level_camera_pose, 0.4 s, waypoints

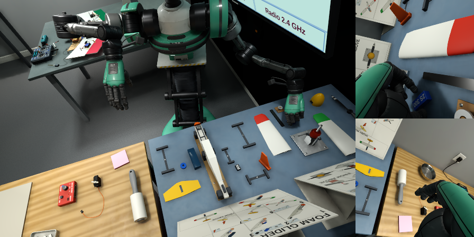R -269 527 528, 0 100 0, -5 0 -100, 96, tips 15 -12 123, 21 106 124, 4 106 125, -13 107 122, -28 104 102. L 433 842 566, 31 94 -16, 45 1 89, 19, tips 15 -23 124, 15 -70 125, 6 -44 74, -10 -40 66, -22 -39 59. Base. Camera 861, -11 79 60, 99 14 0
R433632382500600500495500400096t500500500i500500500m500500500r500500500l500500500 L608711392531594484545501589019t500500500i500500500m500500500r500500500l500500500 B500500500

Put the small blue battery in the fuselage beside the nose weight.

L609712392530594485545500589019t500501500
